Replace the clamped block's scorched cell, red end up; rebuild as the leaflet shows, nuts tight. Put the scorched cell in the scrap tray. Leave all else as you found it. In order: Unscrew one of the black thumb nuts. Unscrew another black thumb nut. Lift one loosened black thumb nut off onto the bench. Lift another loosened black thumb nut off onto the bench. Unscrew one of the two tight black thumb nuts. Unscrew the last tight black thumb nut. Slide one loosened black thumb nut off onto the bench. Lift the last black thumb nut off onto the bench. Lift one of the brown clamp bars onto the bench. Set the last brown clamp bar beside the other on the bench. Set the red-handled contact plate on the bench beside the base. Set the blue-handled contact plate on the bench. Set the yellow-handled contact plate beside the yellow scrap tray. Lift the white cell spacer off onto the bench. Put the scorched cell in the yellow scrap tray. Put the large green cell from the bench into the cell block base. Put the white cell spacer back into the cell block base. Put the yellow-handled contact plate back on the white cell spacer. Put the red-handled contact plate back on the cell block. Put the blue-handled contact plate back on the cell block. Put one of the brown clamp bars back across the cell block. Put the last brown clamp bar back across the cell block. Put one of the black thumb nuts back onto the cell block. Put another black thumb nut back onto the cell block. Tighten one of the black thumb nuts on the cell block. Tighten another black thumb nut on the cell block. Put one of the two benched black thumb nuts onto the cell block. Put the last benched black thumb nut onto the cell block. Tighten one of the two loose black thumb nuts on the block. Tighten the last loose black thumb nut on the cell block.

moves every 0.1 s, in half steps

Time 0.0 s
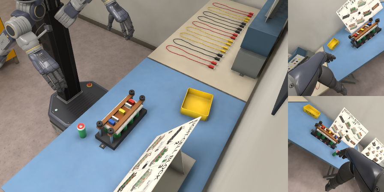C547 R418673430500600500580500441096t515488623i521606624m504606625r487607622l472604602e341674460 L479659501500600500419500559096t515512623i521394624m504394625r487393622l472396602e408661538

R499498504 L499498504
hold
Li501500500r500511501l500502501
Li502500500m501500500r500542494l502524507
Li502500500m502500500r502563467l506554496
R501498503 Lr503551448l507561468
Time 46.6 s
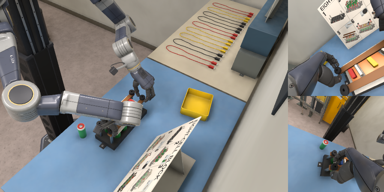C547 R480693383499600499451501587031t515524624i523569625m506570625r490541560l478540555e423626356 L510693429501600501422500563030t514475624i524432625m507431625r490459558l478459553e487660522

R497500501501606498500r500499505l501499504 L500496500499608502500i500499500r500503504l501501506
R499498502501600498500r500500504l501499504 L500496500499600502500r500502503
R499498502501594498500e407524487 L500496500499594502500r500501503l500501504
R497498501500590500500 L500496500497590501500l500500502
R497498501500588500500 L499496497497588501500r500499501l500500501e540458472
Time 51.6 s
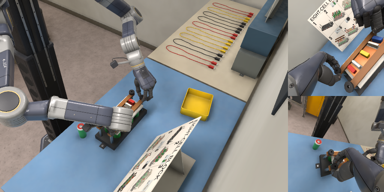C547 R480693383500600500458500591017t514530624i523564625m506562625r490543556l478541551e421626355 L510693428499600500428500570018t516471624i524438625m506438625r490457556l478458551e491655526

R496498500499386502500 L496500505501386498500
R496498500497386501500e577468546 L497500503503386499500e485528386
R494498498498386499500 L497500501503386499500
R496498499500416500500 L497500501503414499500
R496498499499462502500 L495498502503462499500
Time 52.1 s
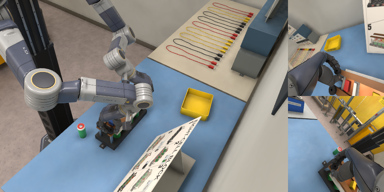C547 R480693383500600500401500514017t515530624i523564625m506561625r490543556l478541551e438619364 L510693429500600499403500477018t515471624i524439625m506438625r490457556l478458551e485663498

hold
Rt503512496m500496498 Lt499488497
Rt503512497i499495499 Lt499489497m500506498
Rt501506498i500498499m500498499 Lt500495499i499503499m500503499
Rt499500500i500501500m500501500 L497500503t500501500i500499500m500500499
R496498499498506499500t500498500i500502500m500502500 L497500503500506500500t500502500i500498500m500499500
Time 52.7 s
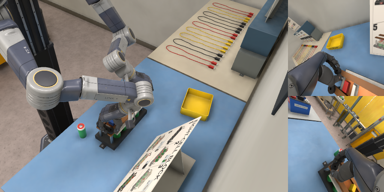C547 R479693383499600500401499510020t514528624i523564625m506562625r490543556l478541551e439619365 L510693429500600500403500474021t516473624i524437626m506437625r490457556l478458551e486663497

R496498499498512499500t500498500i500503500m500503500 L496498500500510500500t500503500i500497500m500497500
R498500499501540498500t501497500i500504500m500504500e490504492 L496498500500540500500t500504500i500497500m500496500e508498537
R499500502501582498500i500502500 L497500501500582500500i500494500m500494500r500502502l500501502
R499498502498606499500t501498500e450524468 L499500504502608501500t500501500r500501504l500501503e503492606
R497498501500614500500i500501500m500503500r500500503l501498502 L497498501500614500500r500503504l501502506e517474609
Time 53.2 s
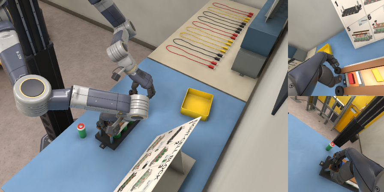C547 R479693383499600499427500568027t515525624i523568625m506567625r490543556l478541551e432622360 L510693429500600501407500537031t516476624i524430626m506430625r490458559l478459553e486662512

R497498501500612500500r500498506l500498505 L499498502500614500500r500501506l500501504
R499498502501610498500r500496505l500498505e406528461 L500498500499612502500r500500504l500500503e554430584
R499498502499606497500i500501500m500501500r500498505 L500496500499606502500r500500504l500500502
R497498501501598498500r500501503e404526477 L502496501499596502500
R499498504501590498500r500501503l501500502 L501496498499590502500r500500502
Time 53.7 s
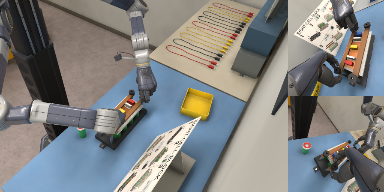C547 R480693383499600499517501599030t515524624i523569625m506569625r490541563l478539556e406630350 L510693429501600502480498598031t516476624i524430626m506430625r490460565l478460558e500643532

R497498503500584500500r500500502 L499496497497586501500l501500501
R497498501500584500500e425512495 L498496499497584501500r500500501e535462475
R497498501498586499500r500499501l500500502 L498496499499584502500
R499498502498586499500 L498496499499586502500l500501501
R499498502501582498500 L498496499497584501500
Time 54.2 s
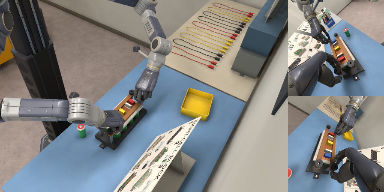C547 R480693383499600499583502556030t515524624i523569625m506569625r490540566l479539559e386633349 L510693429501600501557499582031t516476624i524430626m506430625r490460566l479461559e510633524

R500498500501578498500 L498498499499580502500e522486429
R497498501500578500500 L500500500500580500500
R497500501500580500500 L500500500500582500500
R496500500498586499500 L497500501500586500500e515476408
R496500500497598501500 L499498502500596500500
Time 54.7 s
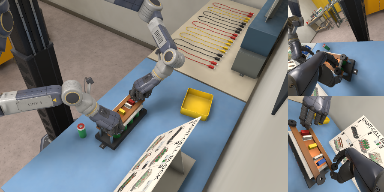C547 R479693383499600500598501481030t515524624i523569625m506569625r490540566l479539560e380644357 L510693429500600500599500516031t516476624i524430626m506430625r490460566l479461560e515629503

R496502500497606501500 L501498503501604498500e503464390
R497502503497612501500 L499500502501610498500
R499502504497614501500e590556574 L499500502500612500500
R497504501497616501500e604530558 L499500502500614500500
R497502501497608503500 L499500502501606498500
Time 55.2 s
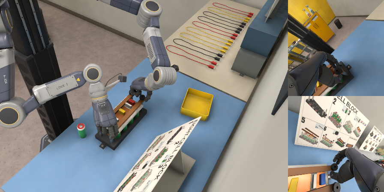C547 R480693382501600500531500405030t515524624i523569625m506569625r490540566l479539560e398662377 L510693429500600499563500423031t516476624i524430626m506430625r490460566l479461560e513620478

R497502503499566504500 L497500501503566499500
R497500503499524502500
hold
hold
R497500501499498502500t500503500i500498500m500497500 L499500504498500499500t499497500i500505500m500504500
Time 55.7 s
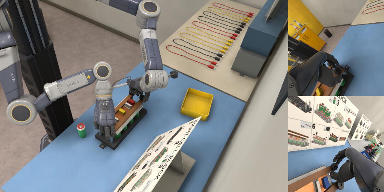C547 R479693383500600500512500401030t515524624i523569625m506569625r490540566l479539560e406663381 L510693429500600500548500412031t516476624i524430626m506430625r490460566l479461560e511619474

Rt500504500i500497500m500496500 L500502504t499496500i500506500m500505500
Li500506500m500505500
Rt500503500i500497500m500496500 Lt500496500i499506500m500505500
R497500501500498500500t500503500i500497500m500496500 L497498501500498500500t500496500i499506500m500505500
Rt500498500i500497500m500496500 Lt500501500i500506500m500503500
